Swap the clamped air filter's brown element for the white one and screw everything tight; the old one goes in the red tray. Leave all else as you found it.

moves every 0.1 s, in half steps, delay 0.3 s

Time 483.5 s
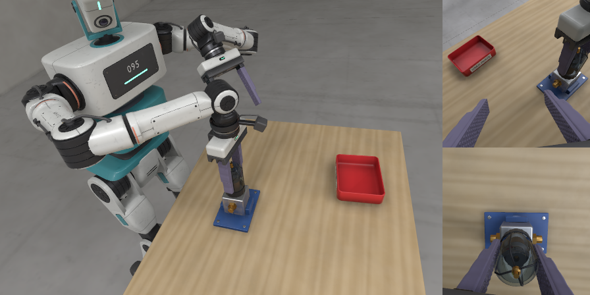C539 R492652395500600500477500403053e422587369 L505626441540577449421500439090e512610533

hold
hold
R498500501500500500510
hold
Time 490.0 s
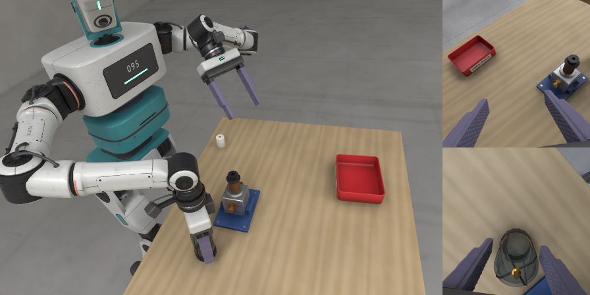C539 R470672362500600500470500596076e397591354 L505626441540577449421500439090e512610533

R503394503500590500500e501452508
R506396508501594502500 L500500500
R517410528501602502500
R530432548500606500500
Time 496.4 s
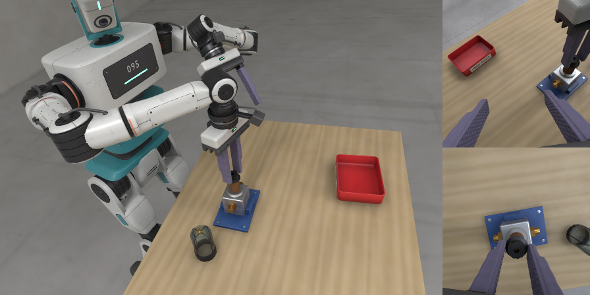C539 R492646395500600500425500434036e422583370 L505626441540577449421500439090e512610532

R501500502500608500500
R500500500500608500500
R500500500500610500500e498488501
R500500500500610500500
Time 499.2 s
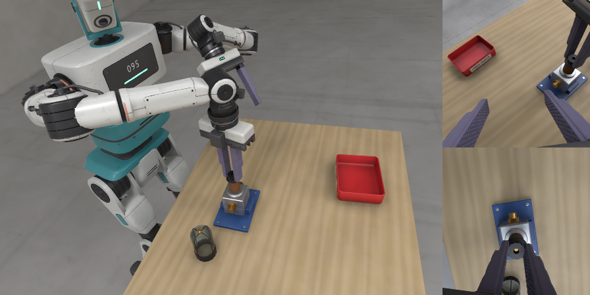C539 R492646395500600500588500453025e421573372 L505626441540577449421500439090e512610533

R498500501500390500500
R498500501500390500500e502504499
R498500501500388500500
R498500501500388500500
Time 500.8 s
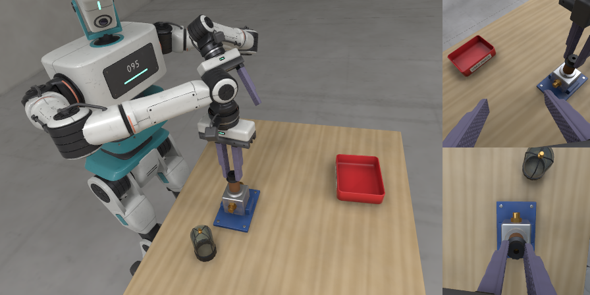C539 R492646395500600500403500524025e422581370 L505626441540577449421500439090e512610533

R498500501500388500500
R498500501500388500500
R498500501500390500500
R498500501502390499500
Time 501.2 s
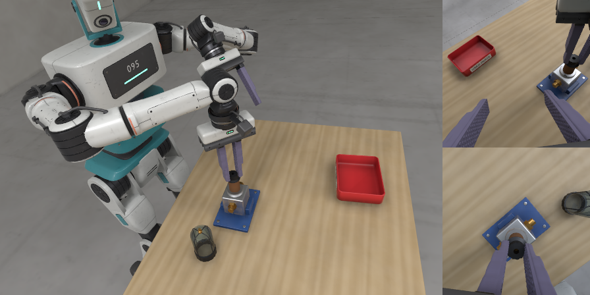C539 R492646395500600500418500443025e422583370 L505626441540577449421500439090e512610533

R498500501500388500500
R498500501500396500500
R498500501502436499500
R498500501500478500500
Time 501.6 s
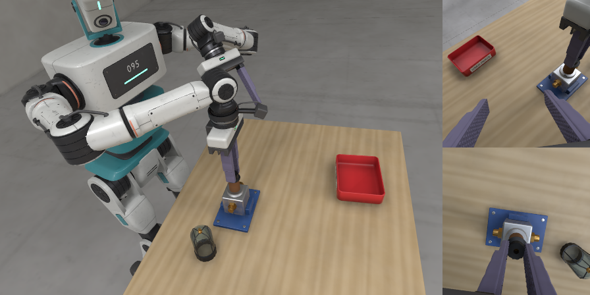C539 R492646395500600499489499401025e422585370 L505626441540577449421500439090e512610533

hold
hold
R498500501501500502511
hold
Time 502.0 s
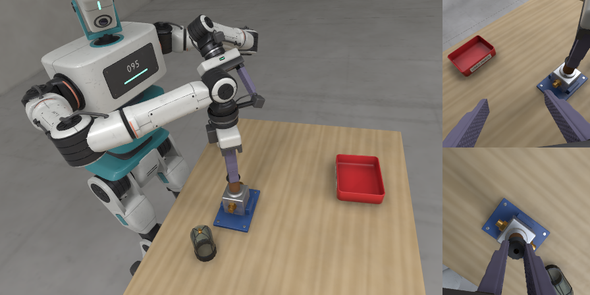C539 R492646395500600500518500402025e422586369 L505626441540577449421500439090e512610533

hold
hold
hold
hold
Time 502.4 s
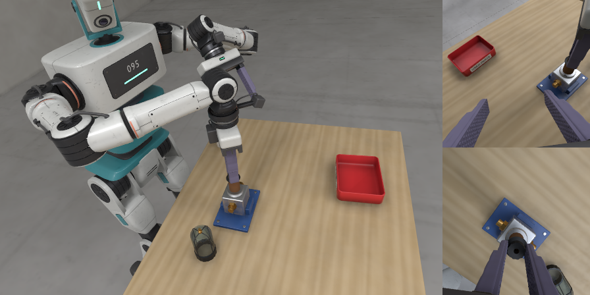C539 R492646395500600500518500402036e422586370 L505626441540577449421500439090e512610533

R500500500500526500500
R500500500500570500500e498488501
R500500500499600498500
R500498500499608498500
R500498500500610500500
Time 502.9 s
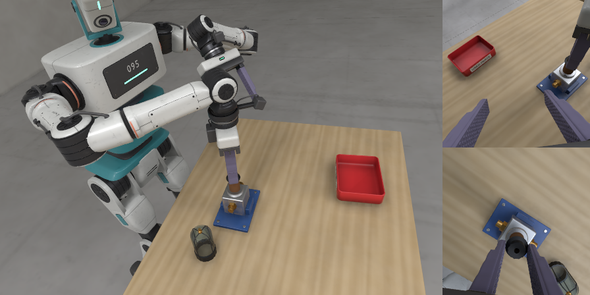C539 R492646395500600500493500400036e422585370 L505626441540577449421500439090e512610533

R500500500500610500500
R500500500500610500500
R500500500502610499500
R500500500502610499500
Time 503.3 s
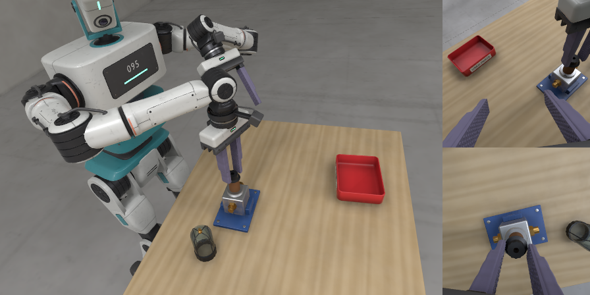C539 R492645395500600499421500439036e422583370 L505626441540577449421500439090e512610533

R500500500500610500500
R500500500500610500500e498490501
R500500500500610500500
R500500500500610500500
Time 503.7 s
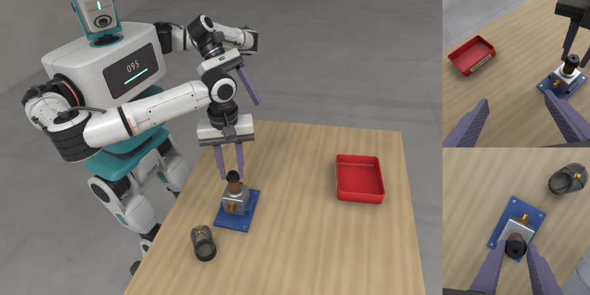C539 R492646395500600500402500519036e422582370 L505626441540577449421500439090e512610533

R501500502500608500500
R500500500500608500500
R500500500500610500500e499486503
R500500500500610500500
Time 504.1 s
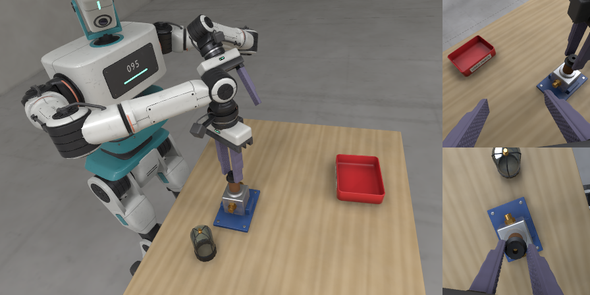C539 R492646396500600500449500586036e422581370 L505626441540577449421500439090e512610533

R500500500500610500500
R500500500500610500500
R502498499500610500500
R500500500500610500500
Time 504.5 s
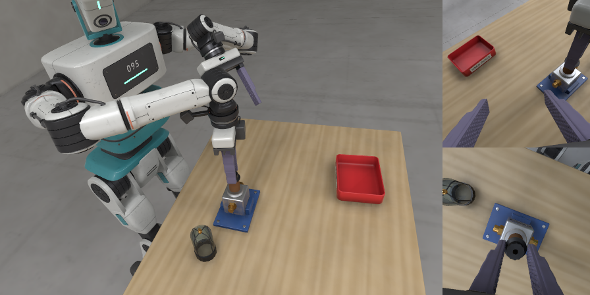C539 R492646396500600500531500595036e421578371 L505626441540577449421500439090e512610533

R500500500500608500500
R500500500500608500500e498482505
R500500500500610500500
R500500500500610500500
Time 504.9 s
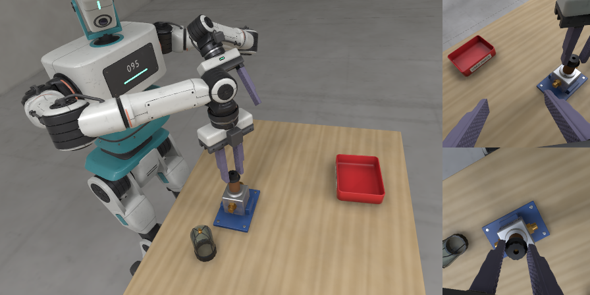C539 R492645395500600500592500540036e421576371 L505626441540577449421500439090e512610533

R500500500500610500500
R500500500500584500478
R500500500501540502500
hold
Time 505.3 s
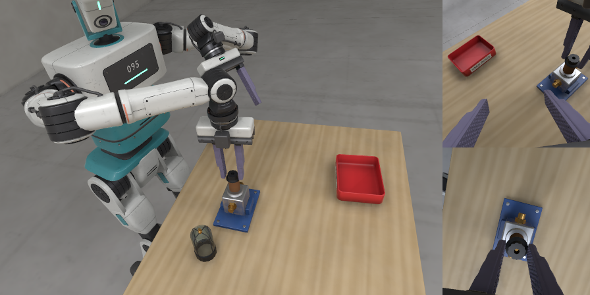C539 R492645395501600500591500458036e421573372 L505626441540577449421500439090e512610532

hold
R498500501
hold
R498500501500474500500
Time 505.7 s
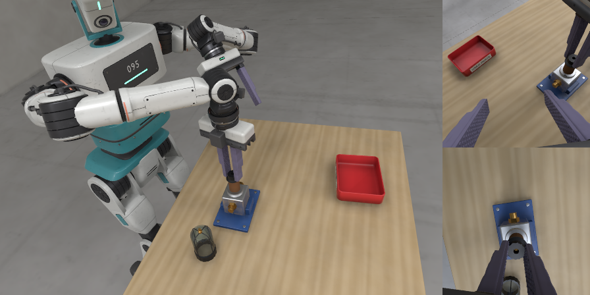C539 R492645395500600500582500442025e421573372 L505626441540577449421500439090e512610532

R498500501500428500500
R498500501500400500500
R498500501500392500500
R498500501500390500500
R498500501500388500500
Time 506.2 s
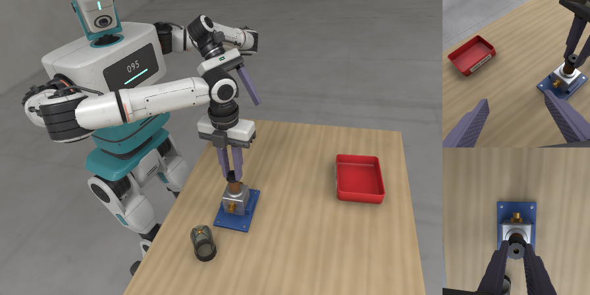C539 R492645395500600500597500475025e421574372 L505626441540577449421500439090e512610532

R498500501500388500500
R498500501500388500500
R498500501500388500500e499502498
R498500501500390500500
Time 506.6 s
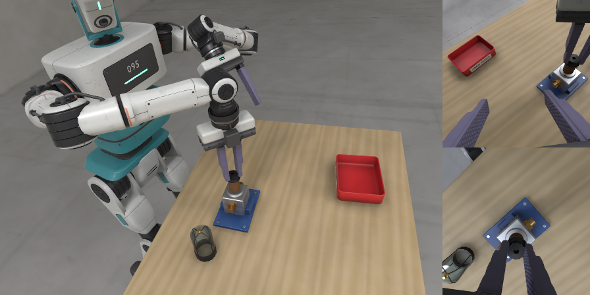C539 R492645395500600500583500555025e421577371 L505626441540577449421500439090e512610532

R498500501500390500500
R498500501502388499500
R498500501502388499500
R498500501502390499500
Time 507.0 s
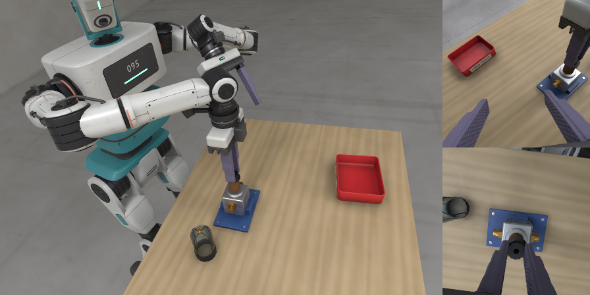C539 R492645395500600500514500599025e422579371 L505626441540577449421500439090e512610533

R498500501500390500500
R498500501500388500500
R498500501501388502500
R498500501501390502500
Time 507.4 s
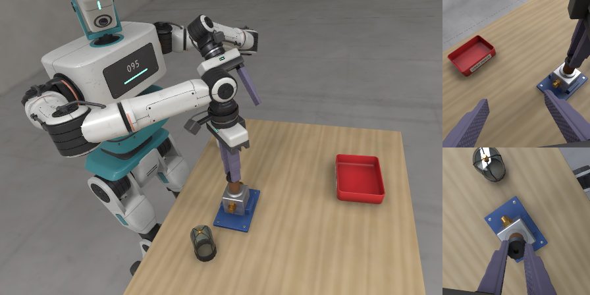C539 R492645395500600499435501576025e421581370 L505626441540577449421500439090e512610533

R498500501501390502500
R498500501501390502500e500502500
R498500501500390500500
R498500501501390502500
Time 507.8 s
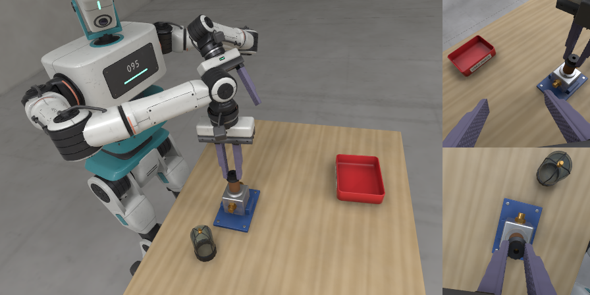C539 R492645395500600500400500501025e422583370 L505626441540577449421500439090e512610533

R498500501501390502500
R498500501500390500500
R498500501500390500500
R498500501500390500500
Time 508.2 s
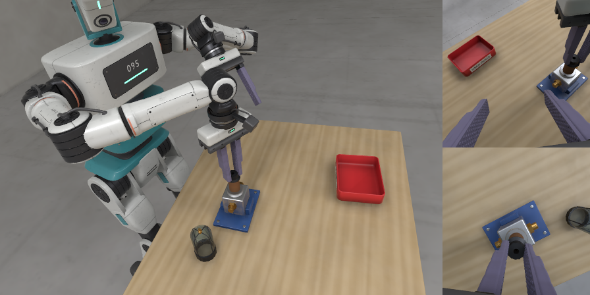C539 R492645395500600500433500426025e422584369 L505626441540577449421500439090e512610533

R498500501500416500500
R498500501500460500500
hold
hold
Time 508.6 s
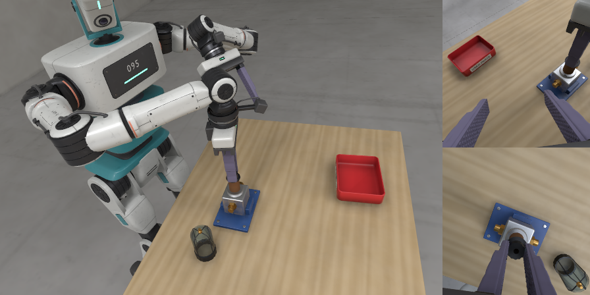C539 R492645395500600500508500400025e422585369 L505626441540577449421500439090e512610533

R498500501500502500511
hold
hold
hold
hold
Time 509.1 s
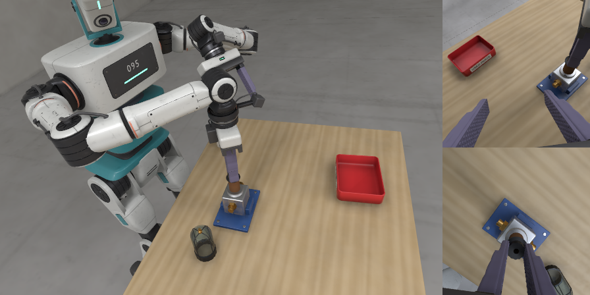C539 R492645395500600500518500402025e422586369 L505626441540577449421500439090e512610533

hold
R500500500500508500500
R500500500500544500500
R500500500500582500500e501490502
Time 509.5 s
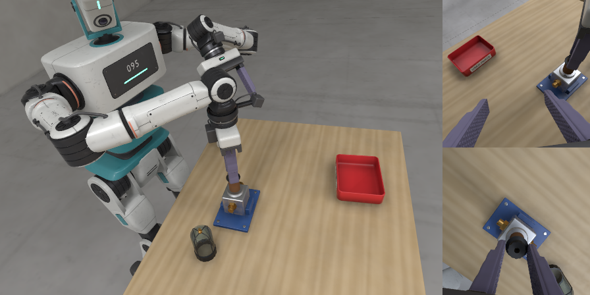C539 R492645395500600500518500402036e422586369 L505626441540577449421500439090e512610533

R500500500500598500500
R500498500500602500500
R500500500500602500500
R500500500500602500500
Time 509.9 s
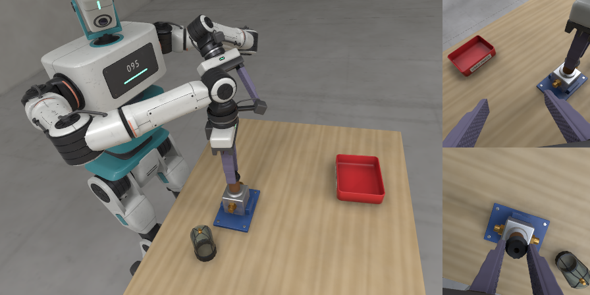C539 R492645395500600500466500406036e422584369 L505626441540577449421500439090e512610533

R501500502500602500500
R500500500500602500500
R500500500500602500500e498490501
R502500499502602499500
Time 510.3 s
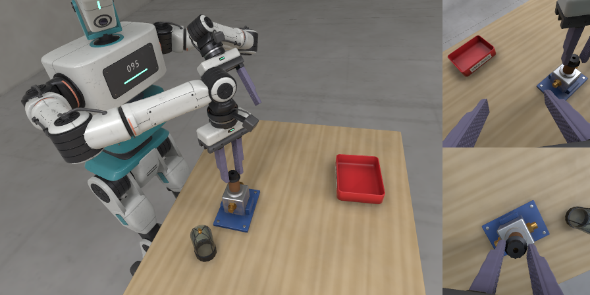C539 R492645395500600500409500458036e422583370 L505626441540577449421500439090e512610533

R500500500502602499500
R499500498500602500500
R500500500500600500500
R501500502500600500500
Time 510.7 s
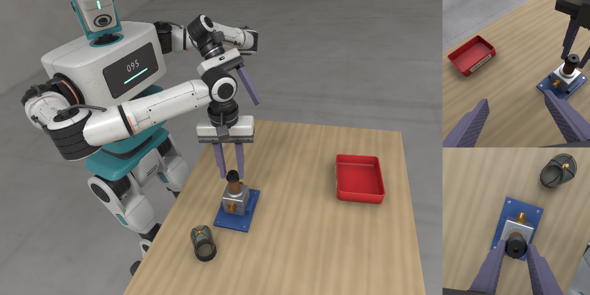C539 R492645395500600500406500534036e421582370 L505626441540577449421500439090e512610533

R500500500500602500500e499486503
R500500500500596500478
R500498500500558500500
R500500500500518500500
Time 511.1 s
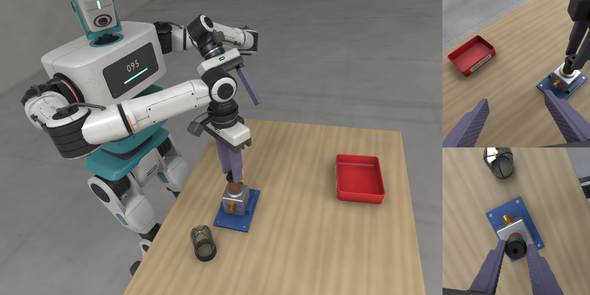C539 R492645395500600500457500590036e421580370 L505626441540577449421500439090e512610533

hold
R500500500500500500500
hold
R499500503500492500500
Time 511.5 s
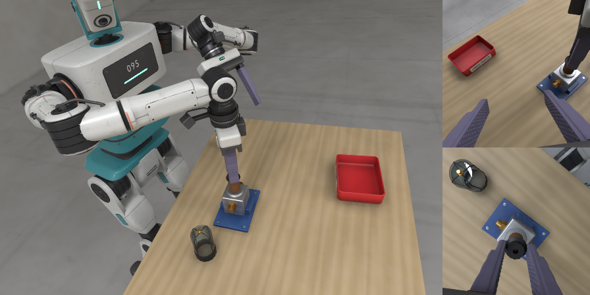C539 R492645395500600500482500598025e421579370 L505626441540577449421500439090e512610533

R499500503500456500500
R499500503500420500500
R499500503500404500500
R499500503500398500500
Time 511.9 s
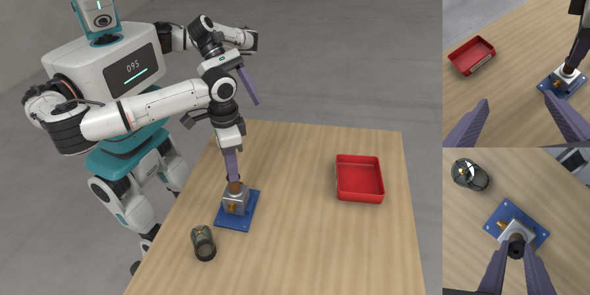C539 R492645395500600500468500595025e421579370 L505626441540577449421500439090e512610533

R499500503500398500500
R499500503500398500500
R499500503500398500500
R499500503500398500500
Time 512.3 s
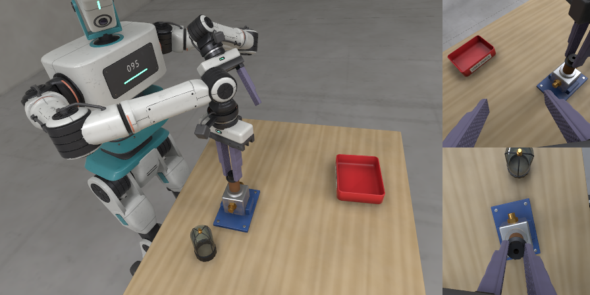C539 R492645395500600500412500548025e421581370 L505626441540577449421500439090e512610533

R499500503500398500500
R499500503500398500500
R499498503500398500500
R499496503500398500500e500500500
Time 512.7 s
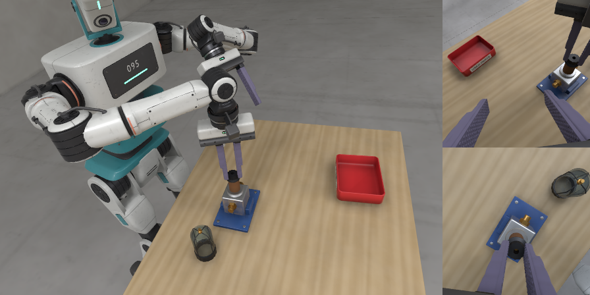C539 R492645395500600500404500473025e422583370 L505626441540577449421500439090e512610533

R498492501500400500500
R498490501500406500500
R498492501500442500500
hold
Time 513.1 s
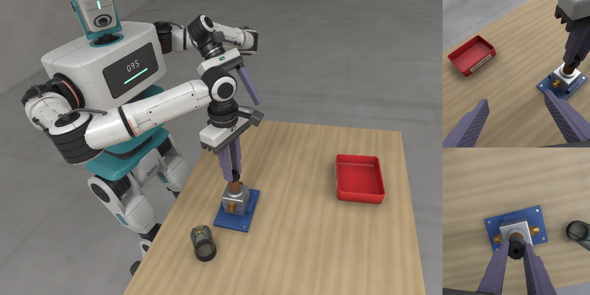C539 R492644395500600500450500413025e422584370 L505626441540577449421500439090e512610533

R500500500500498500500
hold
R500496500
R500476500500504500500
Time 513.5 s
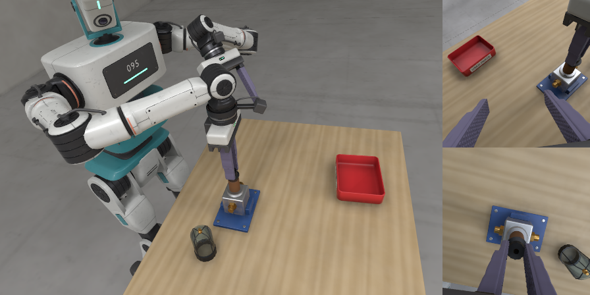C539 R492643395500600500474500403025e422584369 L505626441540577449421500439090e512610533

R499456498500508500500 L500500496
R496448491498514501500 L502500475500502500500
R488450479498522501500 L504500450497506499500
R475470458500526500500 L502502425497510497500
R462490438502526499500 L495504408497512497500
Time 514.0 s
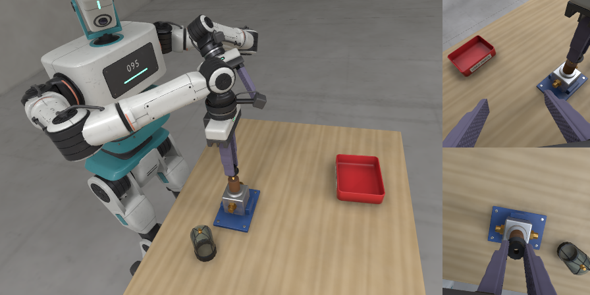C539 R492637395500600500470500405025e422580370 L505626440540577449421500439090e512610531

R456500425501526502500 L483510402495514498500
R454500420501528502500e446498467 L471516405492516497500
R453500422500528500500 L456524419491518495500
R454500426498526501500 L441528434491518495500
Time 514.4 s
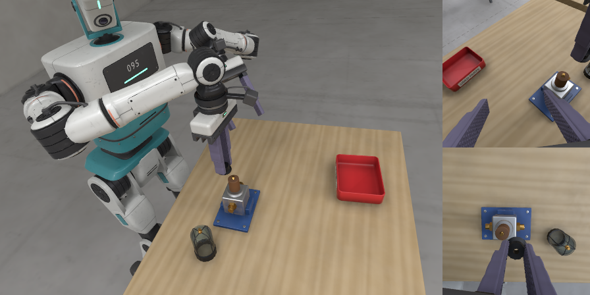C539 R485631384501600500452500412025e413579364 L505627423536575445417500445090e510610518

R463500442499522503500 L438528458494518496500
R476500460500514500500 L447530480495514498500
R489500481500506500500 L473536483496508500500
R498500495498502501500 L497544477
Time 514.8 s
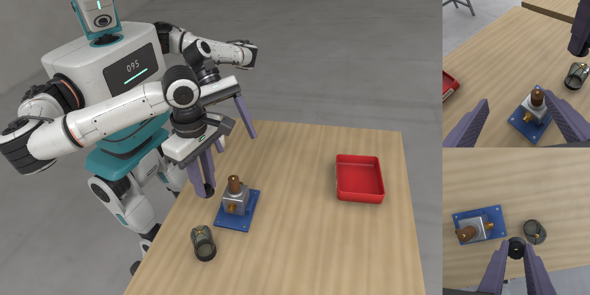C539 R475631368500600500435500424025e402579358 L494632406531571437410500456090e507615508

L509544476
R501500502500500500500 L508536479
L503518488
R500500500 L501506497
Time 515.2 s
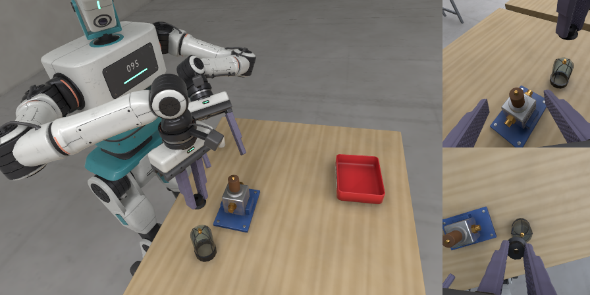C539 R473631364500600500431500428025e400579357 L490641402528570434408500461090e505620508

hold
hold
L504514489500500500466
L508530479
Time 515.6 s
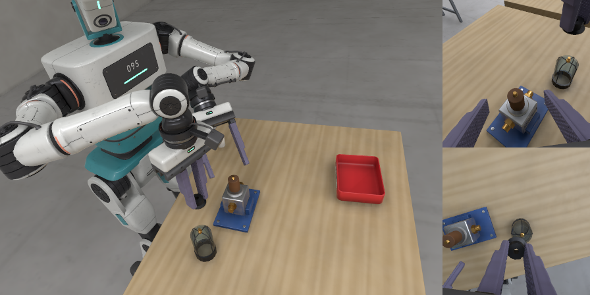C539 R473631364500600500431500428025e400579357 L490644399528570434408500461090e505621507

L511536475
L512534477
L507526482
L503516488
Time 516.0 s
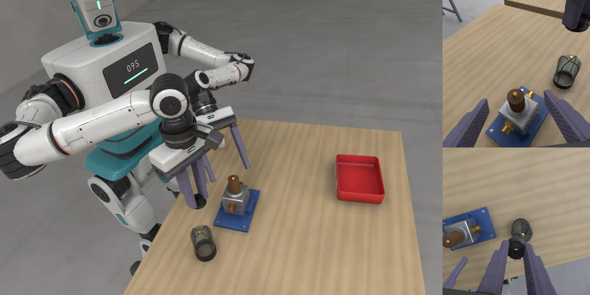C539 R473631364500600500431500428025e400579357 L492649396528570434408500461086e504624506

L504506494
hold
hold
L500498500500500500469
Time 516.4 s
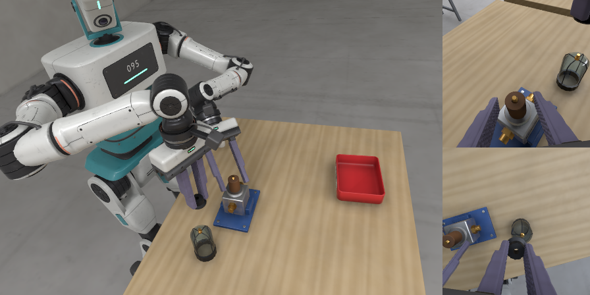C539 R473631364500600500431500428025e400579357 L493654393528570434408500461056e502625505

hold
L500500500
hold
hold
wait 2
